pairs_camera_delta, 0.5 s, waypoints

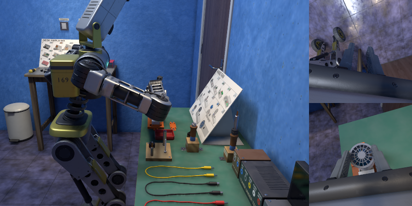R 7 -2 1443, 1 37 93, 100 2 -2, 46. L -496 -149 1752, -2 94 33, 58 -26 77, 27. Base. Camera 570, 2 -94 -33

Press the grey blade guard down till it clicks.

R: position x=+4 y=-19 z=-49 rotation rx=-0.4 ry=+0.4 rz=+0.5 grip=+15 | L: position x=+1 y=-1 z=+0 rotation rx=+0.0 ry=+0.0 rz=+0.1 | base forward=+0 left=+0 turn_left=+0.0
